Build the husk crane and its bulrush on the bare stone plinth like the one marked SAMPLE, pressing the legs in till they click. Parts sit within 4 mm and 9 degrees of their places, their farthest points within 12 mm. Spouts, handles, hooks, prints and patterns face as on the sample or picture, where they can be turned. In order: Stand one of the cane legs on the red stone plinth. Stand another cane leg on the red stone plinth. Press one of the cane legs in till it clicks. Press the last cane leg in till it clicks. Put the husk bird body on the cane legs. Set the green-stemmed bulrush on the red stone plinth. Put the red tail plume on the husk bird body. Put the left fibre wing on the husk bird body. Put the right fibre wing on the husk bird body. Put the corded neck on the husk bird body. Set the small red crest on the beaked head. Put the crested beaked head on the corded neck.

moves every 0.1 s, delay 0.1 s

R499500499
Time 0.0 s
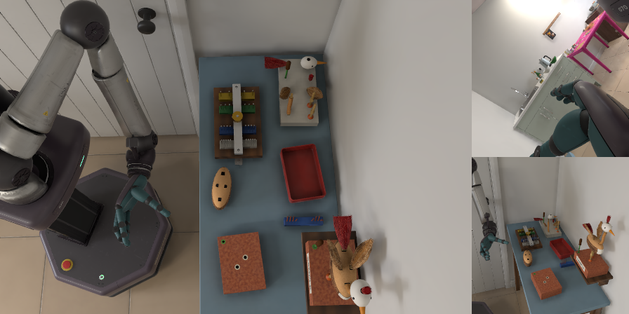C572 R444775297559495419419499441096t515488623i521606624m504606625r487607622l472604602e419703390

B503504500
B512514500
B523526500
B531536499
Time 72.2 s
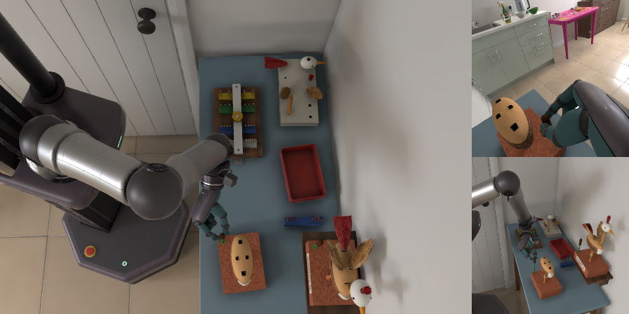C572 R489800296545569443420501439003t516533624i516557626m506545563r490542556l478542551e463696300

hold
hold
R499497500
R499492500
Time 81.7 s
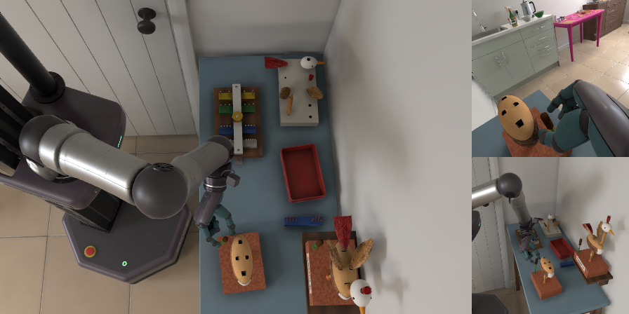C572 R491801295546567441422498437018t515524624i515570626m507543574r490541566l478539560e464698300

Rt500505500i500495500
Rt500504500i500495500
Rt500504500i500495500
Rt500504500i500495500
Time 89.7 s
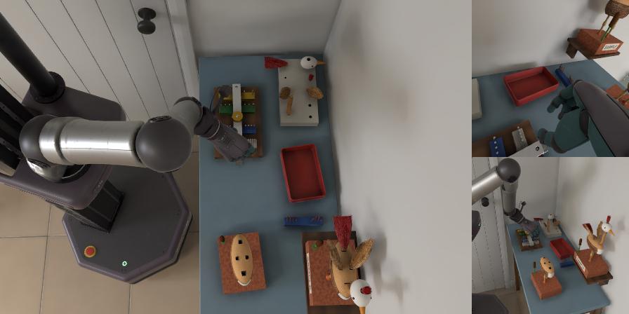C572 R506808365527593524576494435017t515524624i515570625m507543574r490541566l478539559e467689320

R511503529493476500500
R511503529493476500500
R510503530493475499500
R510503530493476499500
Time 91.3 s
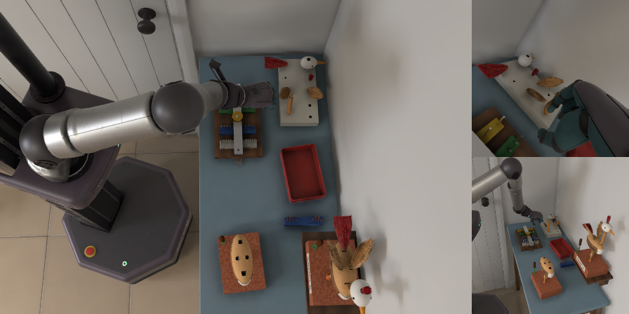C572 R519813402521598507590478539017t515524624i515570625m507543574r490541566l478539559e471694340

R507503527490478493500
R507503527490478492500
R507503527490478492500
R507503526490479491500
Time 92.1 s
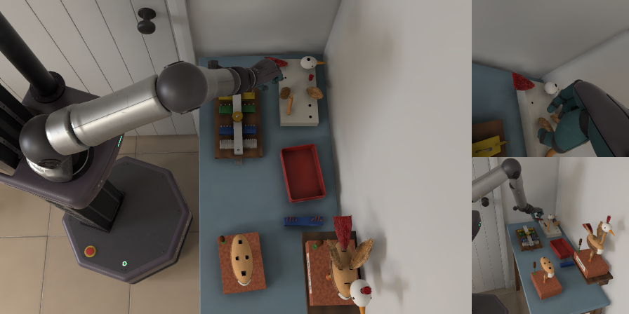C572 R525816419537593497556479580017t515524624i515570625m507543574r490541566l478539559e472698353

R506504526489479490500
R506504526489479490500
R506504525489480489500
R507503525489480489500
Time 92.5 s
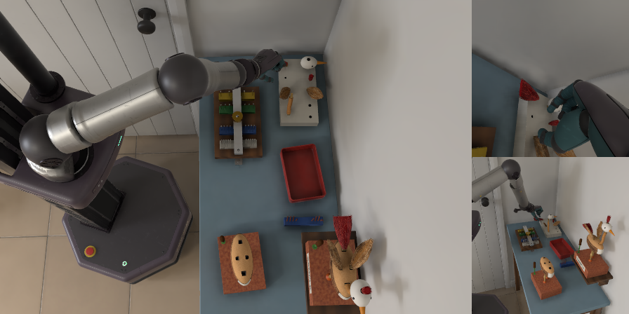C572 R528817428548588496534485593017t515524624i515570625m507543574r490541566l478539559e472701359

R507504524489480488500
R506504524489480488500
R506505523490481488500
R506507522490482488500
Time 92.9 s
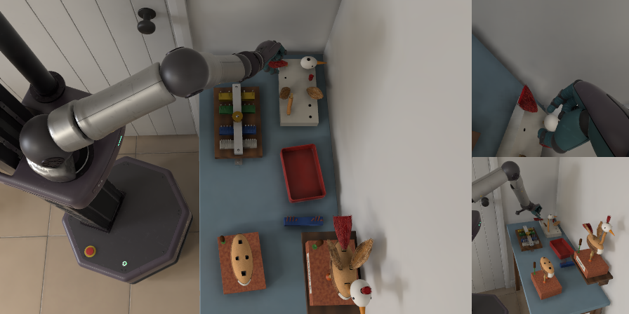C572 R531818436560580498511494599017t515524624i515570625m507543574r490541566l478539559e472705365

R510514519493487491500
R513521516e508533506
R511518510e508529502
R506511505e505518499
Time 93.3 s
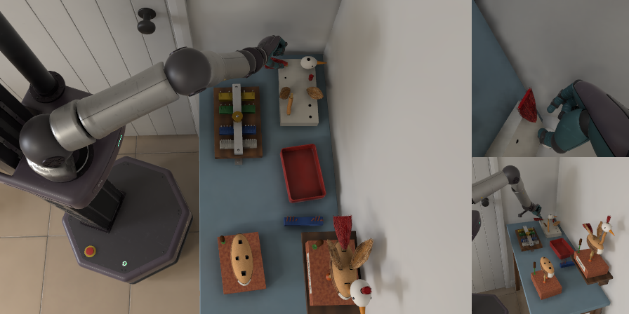C572 R535824441566575500500500600017t515524624i515570625m507543574r490541566l478539559e474713367

Re502508500
hold
R499499499
hold
R502503499500499500500t500504500i500495500
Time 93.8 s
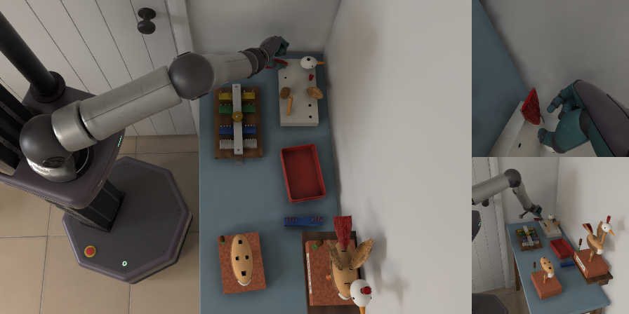C572 R536825442566575500500500600017t515524624i515570625m507543574r490541566l478539559e474715367

R505509499499499500500
R508515499t500504500
R508516499499499500500i500497499
R505513499t500507499i501493498m500500498r500500498l501500498
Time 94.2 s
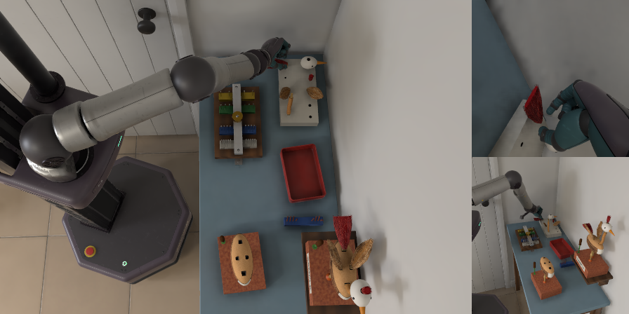C572 R538828442566575500499501600011t515528624i515565625m507543574r490541566l478539559e475720366

R503507499t500501500i500498500m499500500r500500501l501500500
Rt500503499i500496499m500500499r500500499l501500499
Rt499497501i499503501m500500502r500500501l500500501
Rt500498501
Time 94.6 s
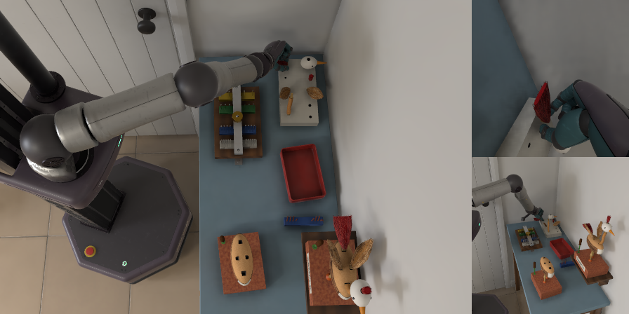C572 R539831442566575500498501600005t515532624i516561624m506543573r490540565l479539559e476722366

hold
Rt500505500i500496500
Rt500506500
R499500500t500506500
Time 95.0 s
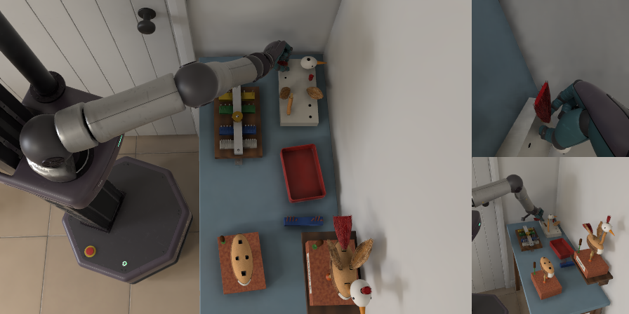C572 R539831442566575500498501600006t515532625i515562625m507543575r490540566l479539559e476722366

Rt500505500i501496500
Rt500505500i501496501
Rt500501500
Ri500496500
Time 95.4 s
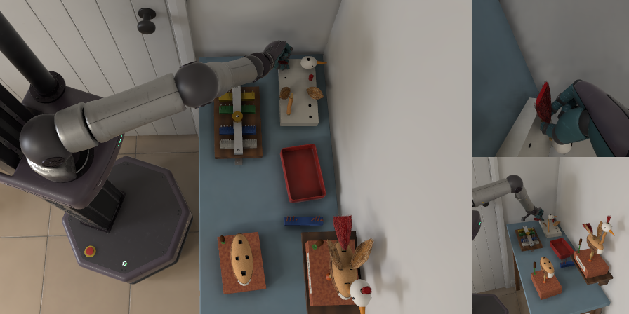C572 R539831442566575500498501600000t515536625i516558626m506543575r490540566l479539559e476723366

Rt500506498i500495498m500500499
Rt501512496i501491496m500500497r500500498l500500498
Rt501515495i502488495r500500497
R499499499m500500497l501500497
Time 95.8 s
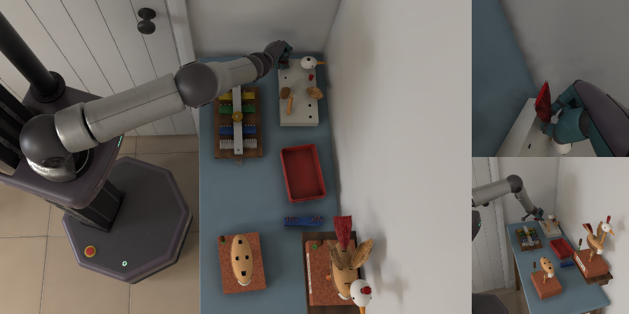C572 R539831442566575500498501600000t515537624i516556626m507543573r490540565l478540558e476723366

R499497500t501509497i501493497m500500497r500500497
R499494500t501506498i501495498m500500497r500500497l501501498
R499489500m500500497l500500498
R498484500m500500497r500501498l500500498
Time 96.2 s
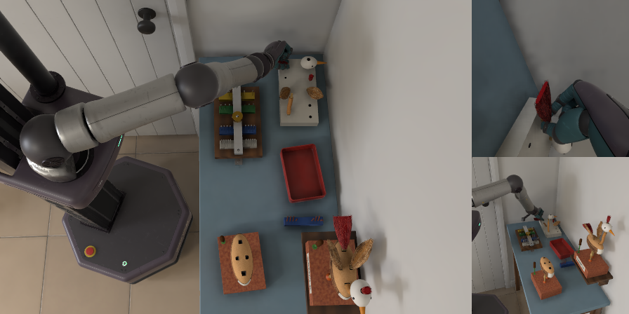C572 R539831442566575500498501600000t515538624i516556625m507543569r490540561l479540556e476722366

R499480499r500501498l500501498
R499478499m500501499l500501499
R499473497t500505499
R498469496500501500500
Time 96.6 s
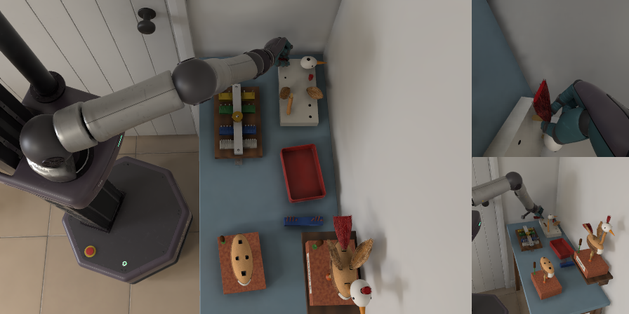C572 R539825442566575500498501600000t515538624i516556625m507544567r490541559l478541554e475716365

R498475496
R498484497
hold
hold
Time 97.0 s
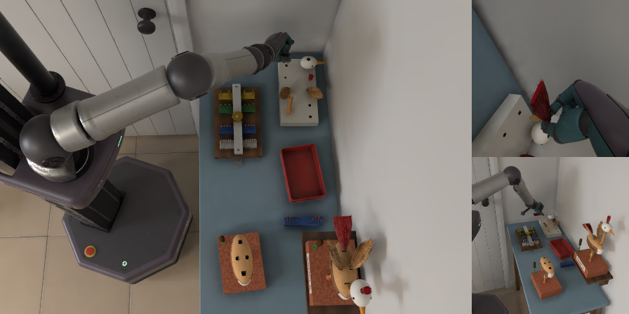C572 R539818441566575500499501600000t515538624i516556625m507544567r490541559l478541554e474710365

hold
hold
R496485491500503500500
R493471481500506500500
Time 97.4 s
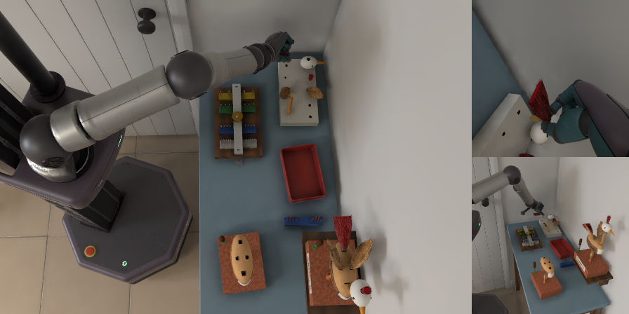C572 R539818441566575500499501600000t515538624i516556625m507544567r490541559l478541554e473709365

R490457469500509500500
R488452460500512500500
R487451454500513500500t501506498
R487450451500514500500t501507498i501493498m500500499
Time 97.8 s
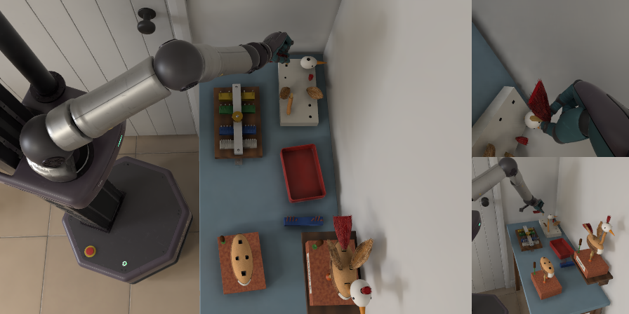C572 R536805431566575494509501600000t515538624i516556625m507544567r490541559l478541554e466692364

R486451449500515500500t501508498i501492498m500500498r500501499l500500499
R486453448500515500500t501509497i501491497m500500497r500501498l500501498
R485458446500516500500t502510497i502490497
R485463444500517500500t502511496i502489496r500501498
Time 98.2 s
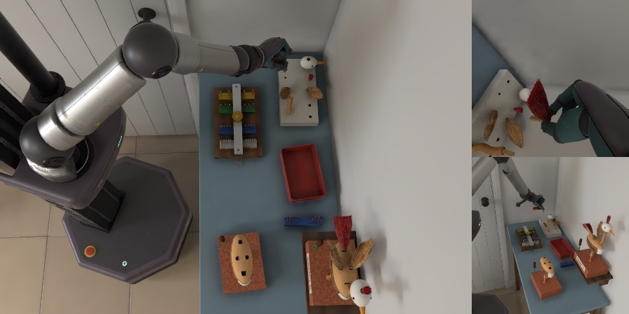C572 R532790415564575484524501597000t515539624i516556625m507545565r490542558l478541552e454676361

R484471442500517500500m500500499e466467492
R483477440499518500500l500500499e469472492
R483485436499518500500e473478492
R483490434499519500500e477482494
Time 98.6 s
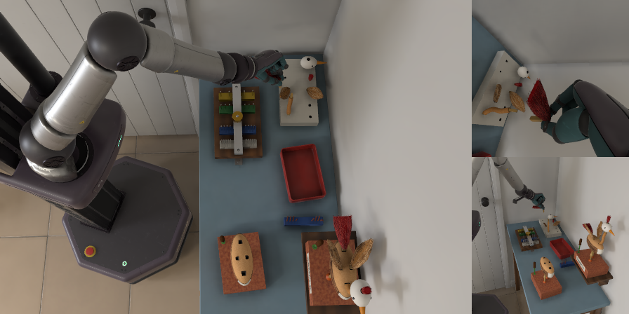C572 R527781396560575472542501591000t515539624i516556625m507545563r490543556l478542551e444666357

R482495432500520501500
R482497432500520501500t501510497i501490496
R482499431500520500500t501511496i501489496
R482499431499520500500t501507498i501492498
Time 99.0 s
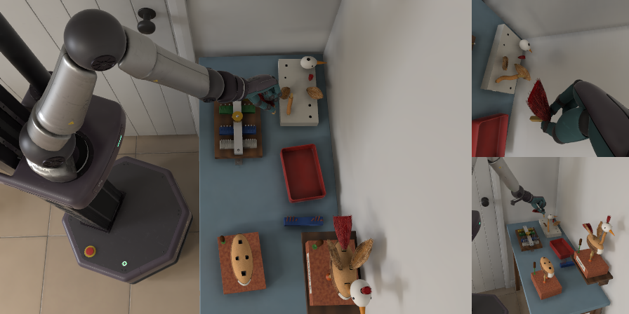C572 R522779374552576460560501580000t515539624i516556625m507545563r490543556l478542551e438661354

R482500431499520500500t501506498i501494498
R482499431499520500500t501505499i501494498m500500501r500500501l501500501
R481500431500520500500m500500502r500499502l501499502
R482499431500520500500i501495498
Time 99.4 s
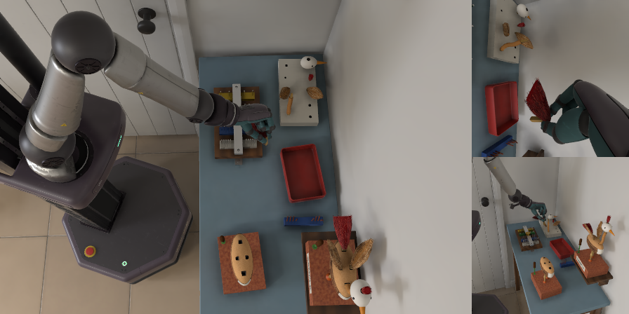C572 R517779352542576449576501565000t515538625i516556625m507545564r490543557l478542551e435659351

R482499430500520500500m500500502l500499502
R482499430500520500500
R482499430500520500500
R482499430500520500500
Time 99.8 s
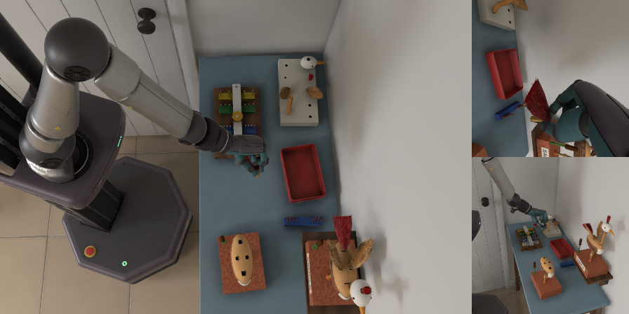C572 R511779329530576442589501546000t515538625i516556625m507545566r490542558l478540553e435658347

R482499430499520500500
R482500431499520501500
R483503436499519501500
R486508444500516500500
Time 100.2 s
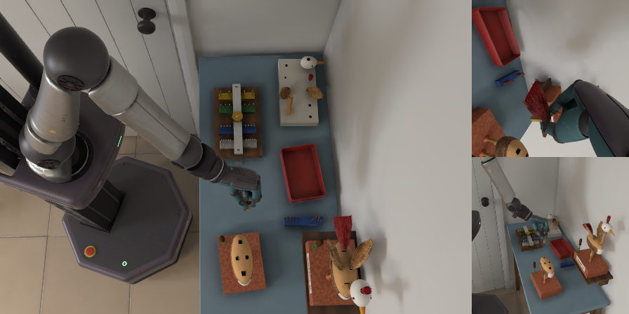C572 R505779307516576436597502526000t515538625i516556625m507545566r490542558l478540554e436658343

R489516459500512500500
R492522472500508500500
R495518485
R497511493
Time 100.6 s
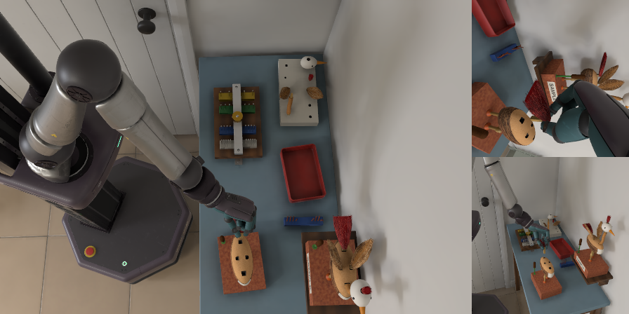C572 R502784294507576435599502513000t515538625i516556625m507545566r490542558l478540554e443662339

hold
hold
hold
R499499498507500499500
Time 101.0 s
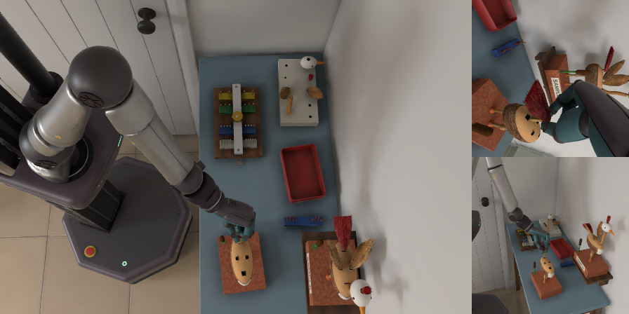C572 R502786292506576435599502512000t515538625i516556625m507545566r490542558l478540554e444663339

R499499497513501498500
R498499494519501497500
R497500493520501498500
R497502494515501498500
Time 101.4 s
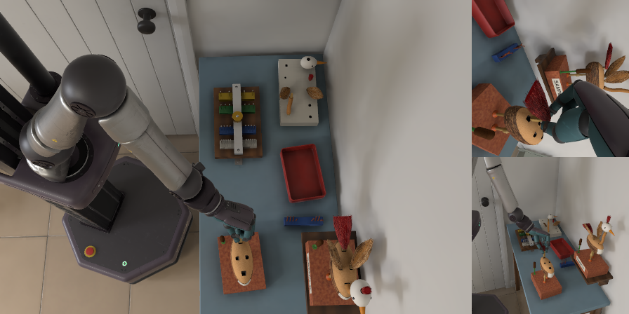C572 R502787292507584446599499511000t515538625i516556625m507545566r490542558l478540554e440661328

R498504496
R499506499
R499506500
hold
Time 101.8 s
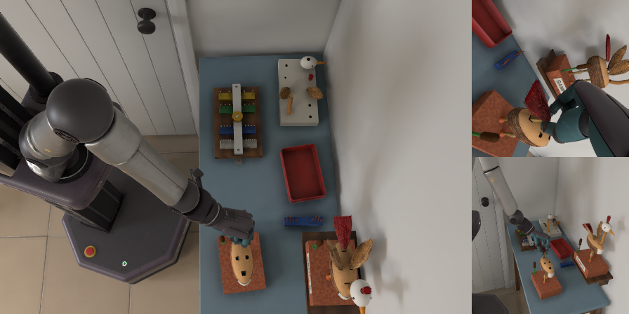C572 R501788291508589454599496510000t515538625i516556625m507545566r490542558l478540554e439661323

hold
R499500500
hold
R499500500
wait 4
R499501500
hold
hold
hold
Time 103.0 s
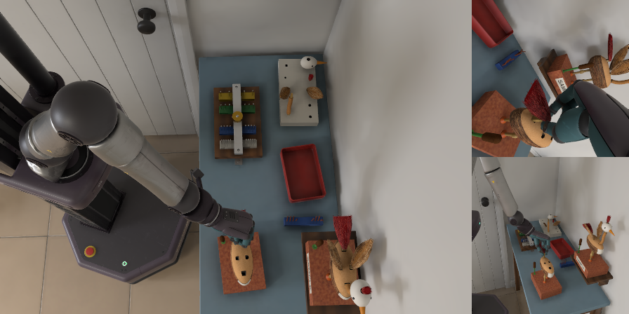C572 R501789291508589454599496510000t515538625i516556625m507545566r490542558l478540554e439661323

R497503501499499499500t501508497i501493498
R496505502497499498500t501509497i501492498m500500499r500500499l501501499
R495508503496498498500t501510497i501490497m500500498r499501498l501501498
R496509503495498497500t502510497i502488496m500500497e511508498
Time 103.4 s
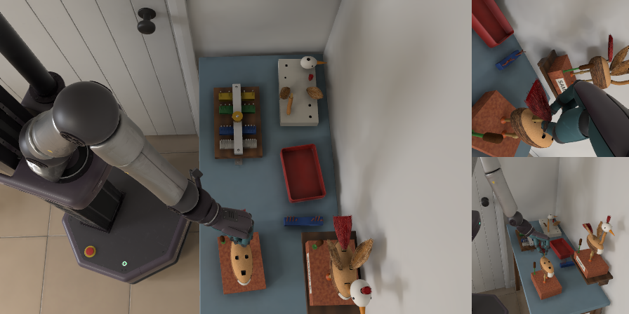C572 R501790292510587452599495511000t514539624i516557626m507545565r490542558l479541553e441662323

R496507502e508506497
Rl500500499
hold
hold
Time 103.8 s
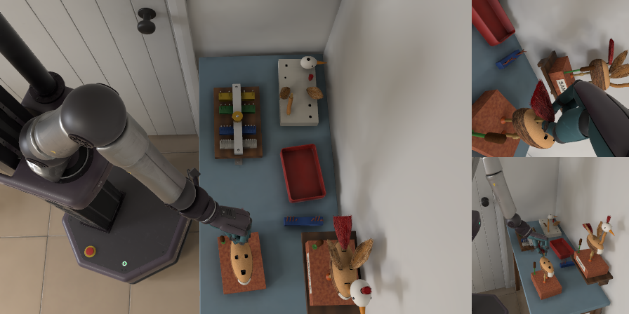C572 R501791292512586450599493513000t514539624i516557626m507545563r489543556l478541551e443664322

hold
R498502499t505521491i504478490m500500501l500500501
Rt507534482i507466480r500500501
Rt508540476i509461474
R498502500i509460473m500500499r500500499l501500500
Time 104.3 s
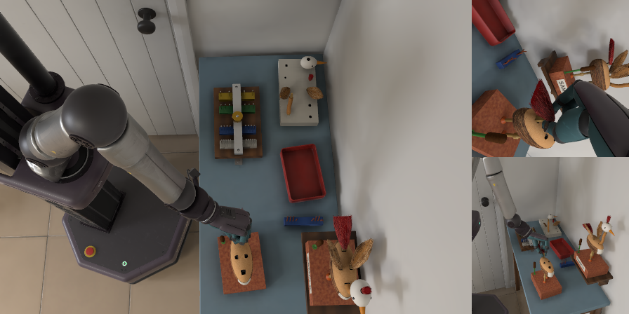C572 R501792292512586450599493513000t514541624i516556625m507545564r490543557l478541552e443664322

R498505500500502499500
R497508500500504498500l500500499
R497512500501504498500t509538477
R497514500
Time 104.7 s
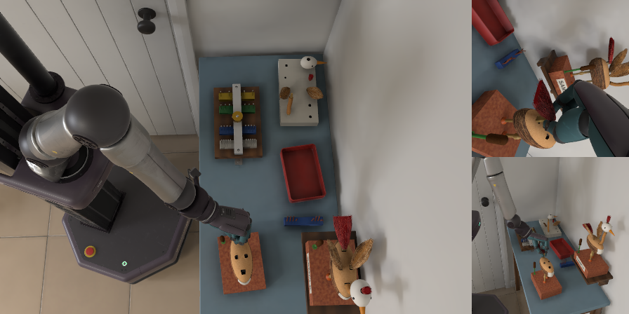C572 R501793292513585449599491510000t512542623i516557625m507545563r490543556l478541551e445665323

R497513499
R498509499500500500500
Rt513537478r500501500
Rt511529481i507466476
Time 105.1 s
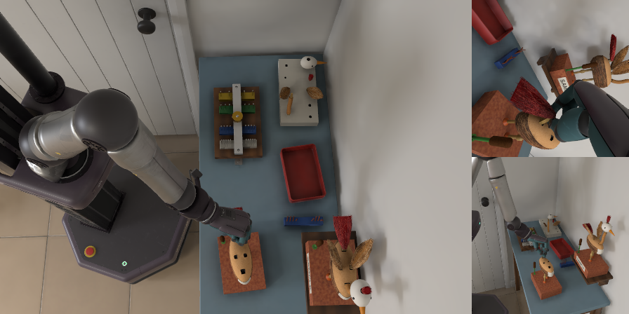C572 R501795292513585450599490509000t509553618i518547622m507545563r490543556l478541551e447667322

Rt511524484i506471479
Ri506474482
R494503501t510518489i505478486m500499501
R496502500t508501499i501495496m500499505r500500503l501498502
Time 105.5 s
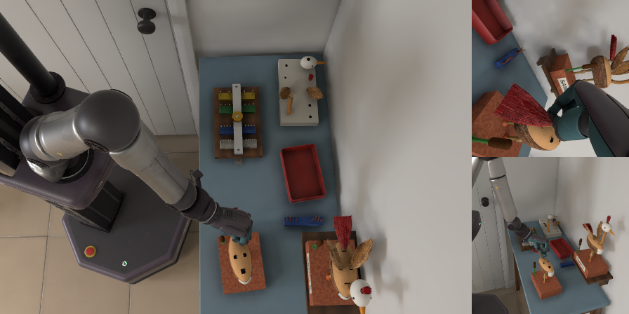C572 R502795292513585449599490509000t509555617i518544621m507545563r490543556l478541551e447667322

R498501499t506480506i498515503m499498509r501496506l501499505
R499499499t506473507i497523505m499499510r500497509l501499505
R499498498t507472507r500498506l501499504
R499497498t509474505i497516504m500500503r500500504l500500502
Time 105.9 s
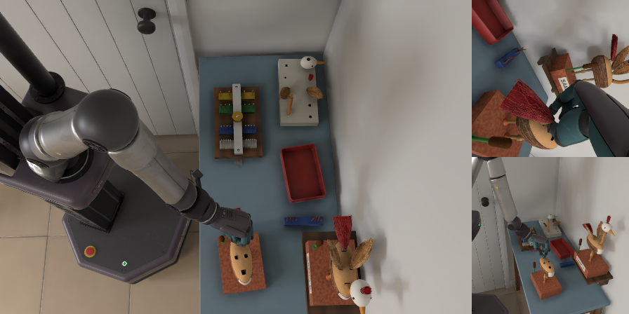C572 R501795292512586450599491509006t513532623i516563625m506544573r490540564l479540556e446666322

Rt504488501m500500502l500500502
Rt500499500l500500502
Rt498505500
hold
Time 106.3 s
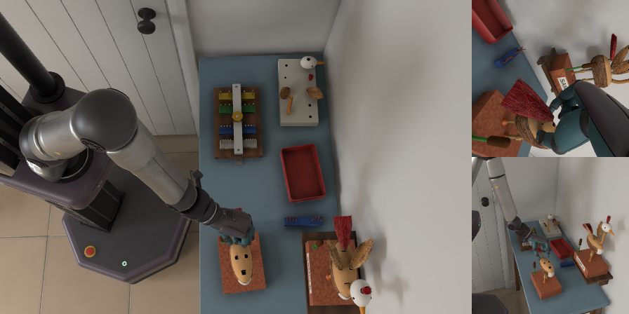C572 R501794292512586450599491509017t516523625i515567626m506544575r490540566l478539559e446666322

R498499499
hold
hold
R499499500
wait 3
R499495494502500500500
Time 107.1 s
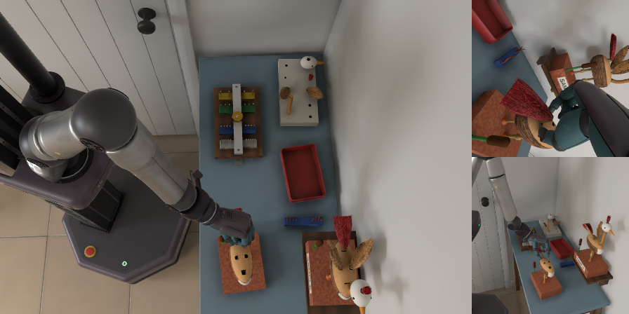C572 R501794291512586450599491509015t515526625i515567626m506544575r490540566l478539559e446666322

R500492489504499500500
R501489485509498500500
R500490486513497501500
R499491489518496501500
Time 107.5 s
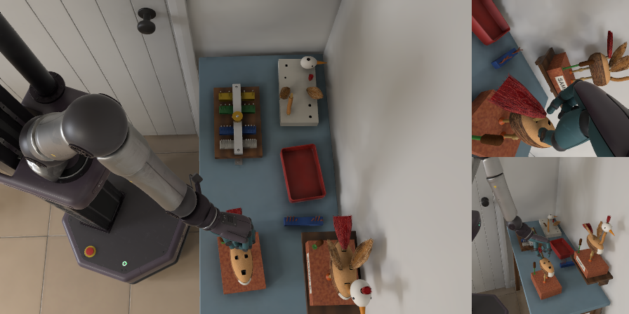C572 R502792288513589457599491510015t515526625i515567626m506544575r490540566l478539559e441664316

R498493492521496501500
R497495495523495501500
R496496497523495501500
R496496499523495501500
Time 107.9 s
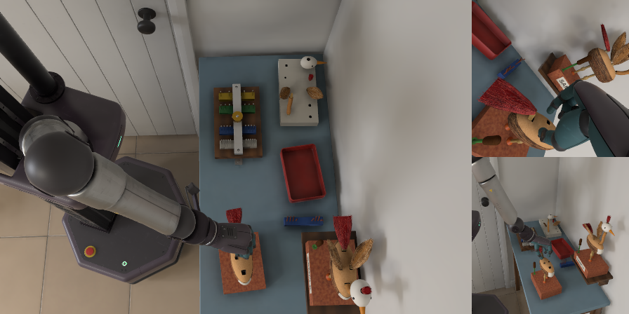C572 R501791288512597479599490513015t515526625i515567626m506544575r490540566l478539559e427665297

R496496500522495501500
R498495500522496501500
R498493499522496500500e417593411
R498493500521496499500
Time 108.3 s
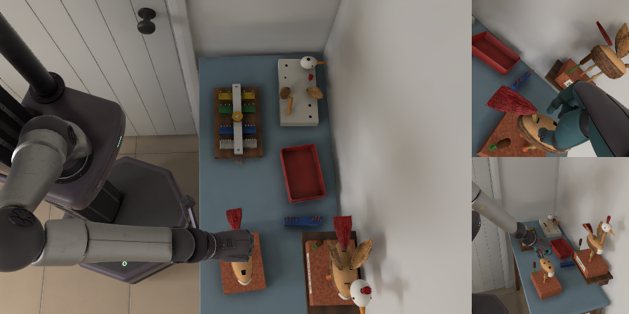C572 R500791289510599504598489515015t515526625i515567626m506544575r490540566l478539559e405682268

R497495502520497499500
R497498507515497499500
R497502512511498500500
R497504514
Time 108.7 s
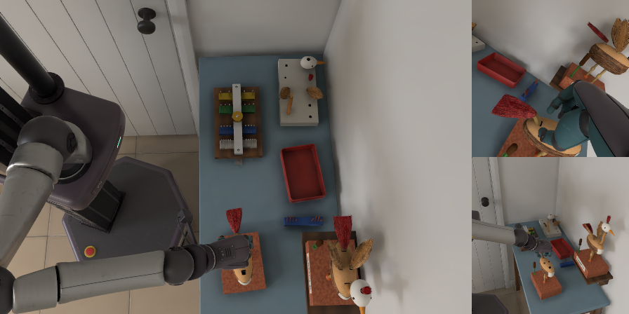C572 R500790291510597523598486516015t515526625i515567626m506544575r490540566l478539559e390706255

R497505514
R498504510
hold
R499501503
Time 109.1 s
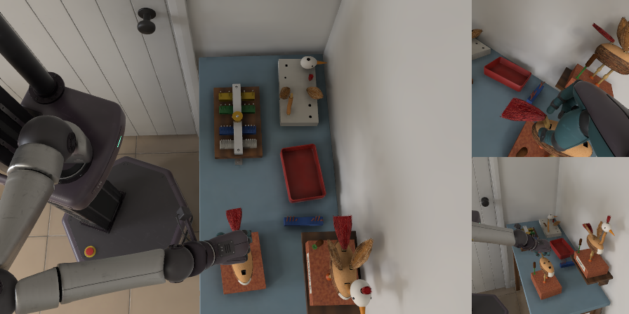C572 R499791294510596525598486516015t515526625i515567626m506544575r490540566l478539559e391706255

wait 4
R499499501
R499499502
hold
R500499502
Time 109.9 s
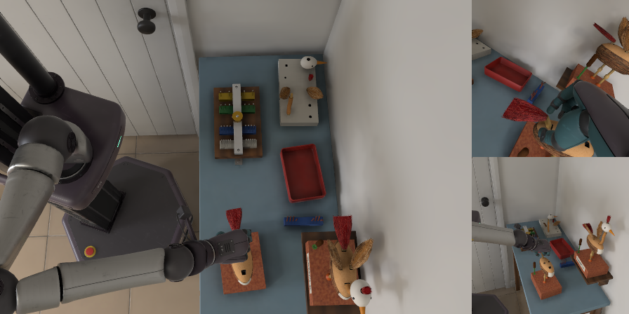C572 R499791295510596525598486516015t515526625i515567626m506544575r490540566l478539559e391706255

hold
hold
hold
Rt500505500i500495500
R498498500t500506500i500494500
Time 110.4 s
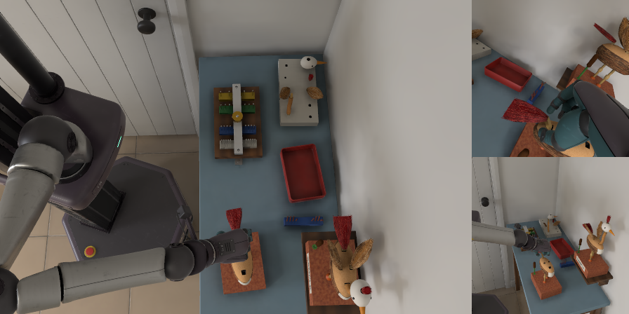C572 R499791295510596525598486516015t515526625i515567626m506544575r490540566l478539559e392706255

Rt500506500i500494500
Rt500506500i501493500
Rt500506500i501494500
Rt500506500i501493500
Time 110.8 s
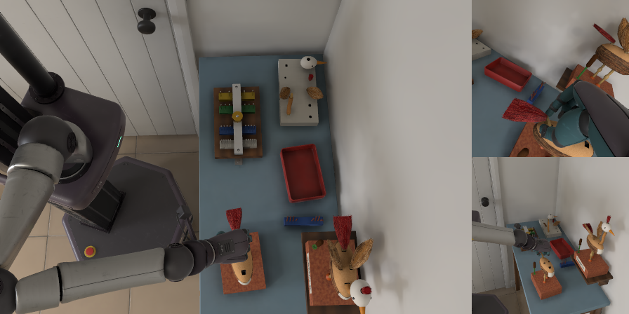C572 R499791294510596525598486516003t515534625i516559626m506544575r490540566l478539559e391706255

Rt500506500i501493500
R500500501501500500500i500498499
R500500498506500502500t500505498i501494498m500500499
R501500496512499505500t501510496i502490496m500500497r500500498l501500498
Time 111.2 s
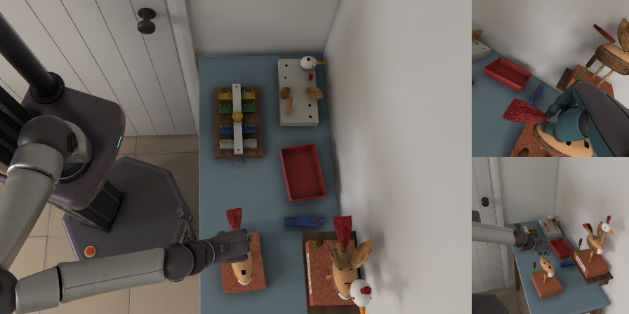C572 R499791295510596526598486516000t515537626i516556626m506544575r490540566l478539559e391707255

R502499493517499508500t501512495i502486495r500500497
R503499492520499509500m500500497l501501497
R503500492522499510500m500500497r500500497
R503501493523499510500m500500497r500500497l500500498
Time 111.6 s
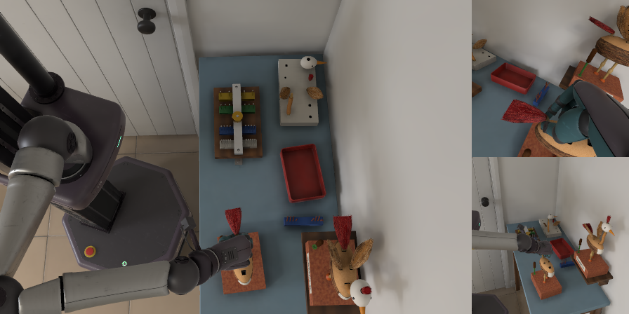C572 R500791293502591542598491515000t515538624i516555626m506544571r490540563l479540556e389722251

R503502493522499509500t501512496m500500497r500500497l500500498
R503502493520499508500
R502501496514499506500m500500497r500500497l500501498
R500501498
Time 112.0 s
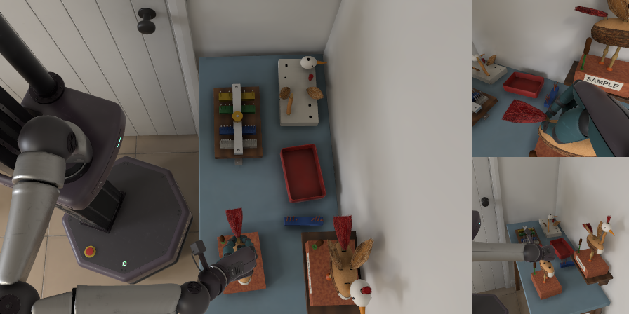C572 R501791291493577563599498515000t515538624i516555626m506544568r490540560l479540554e392732250

Rm500500497r500501497l500501498
R499500501501500500500
Rm500500497l500501498e499505499
Rm500501498r499501499
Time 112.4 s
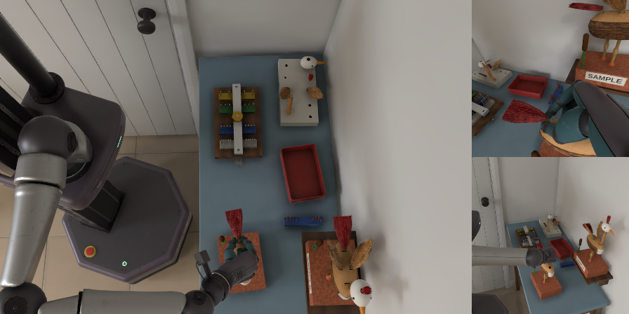C572 R501791291491574566599499515000t515538624i516555626m506544565r491541557l478541552e393734250

hold
hold
Rr500502499
Rt502522491i504478490m500499501r500501501l500499501
Rt504535482i507466480
